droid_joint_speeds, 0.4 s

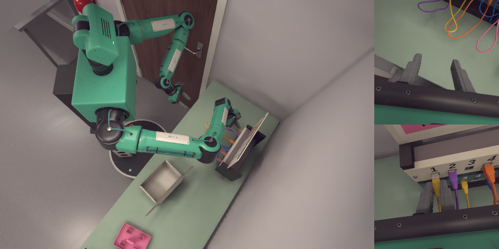R joints 80 12 -115 76 -137 82 122, 718 -112 181, 54 -45 -71, -65 -76 -1, 12. L joints 74 32 -120 138 5 -82 -78, 410 58 226, 66 -27 -71, -38 -93 0, 52. Torso joints 840. Base. Camera 327 -529 1396, 6 35 -93, 100 -7 4

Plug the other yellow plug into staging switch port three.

[0.00, 0.02, 0.00, -0.03, 0.00, -0.04, -0.04, 1.00, 0.00, 0.00, 0.00, 0.00, 0.00, 0.00, 0.00, 0.53, 0.000, 0.000, 0.000, 0.000]
